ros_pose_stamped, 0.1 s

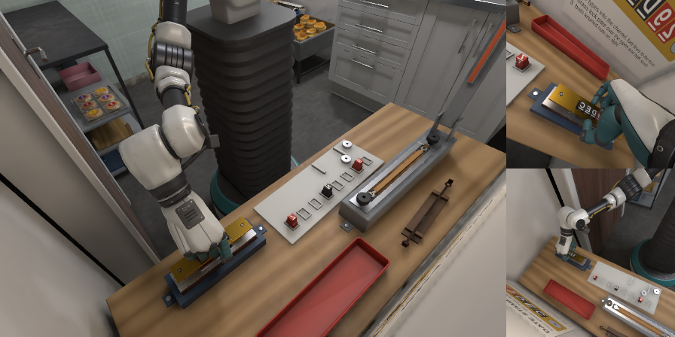R 581 -524 60, -2 2 -100, 100 0 -2, 19, tips 17 23 107, 17 69 108, 6 45 63, -10 43 56, -22 42 50. Base. Camera 848 -593 551, -57 38 -73, 62 78 -8
pose: {position: {x: 0.5810, y: -0.5236, z: 0.0602}, orientation: {x: -0.706, y: -0.708, z: -0.001, w: 0.014}}
gripper: {position: 0.0189}
thumb: {thumb_x: 0.0165, thumb_y: 0.0229, thumb_z: 0.1071}
index: {index_x: 0.0172, index_y: 0.0692, index_z: 0.1077}
middle: {middle_x: 0.0062, middle_y: 0.0445, middle_z: 0.0630}
ring: {ring_x: -0.0101, ring_y: 0.0433, ring_z: 0.0557}
little: {little_x: -0.0221, little_y: 0.0421, little_z: 0.0505}
base: {forward: 0.0000, left: 0.0000, turn_left: 0.000}

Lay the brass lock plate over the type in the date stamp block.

pose: {position: {x: 0.5817, y: -0.5242, z: 0.0589}, orientation: {x: -0.706, y: -0.708, z: -0.001, w: 0.015}}
gripper: {position: 0.0038}
thumb: {thumb_x: 0.0167, thumb_y: 0.0307, thumb_z: 0.1042}
index: {index_x: 0.0184, index_y: 0.0612, index_z: 0.1047}
ring: {ring_x: -0.0102, ring_y: 0.0435, ring_z: 0.0556}
little: {little_x: -0.0217, little_y: 0.0421, little_z: 0.0504}
base: {forward: 0.0000, left: 0.0001, turn_left: 0.000}
